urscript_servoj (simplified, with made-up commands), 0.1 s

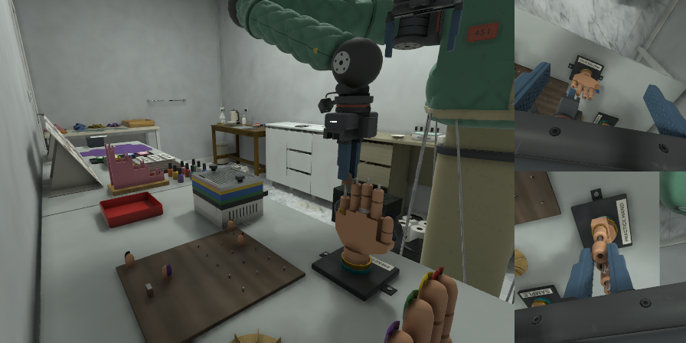R joints 100 46 -121 120 83 -66 -5, 641 -187 1013, 1 0 -100, -98 19 -1, 18. L joints 144 3 -121 128 131 -45 91, 441 -134 1262, 0 0 -100, 0 100 0, 110. Torso joints 835. Base. Camera 1161 31 1167, -72 -64 -27, -66 75 -2
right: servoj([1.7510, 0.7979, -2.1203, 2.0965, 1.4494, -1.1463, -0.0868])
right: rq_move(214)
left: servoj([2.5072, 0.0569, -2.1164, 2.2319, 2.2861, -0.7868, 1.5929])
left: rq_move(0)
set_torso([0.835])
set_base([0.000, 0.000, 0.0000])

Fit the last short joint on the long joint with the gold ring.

right: servoj([1.7249, 0.7929, -2.1255, 2.0857, 1.4265, -1.1307, -0.0823])
right: rq_move(254)
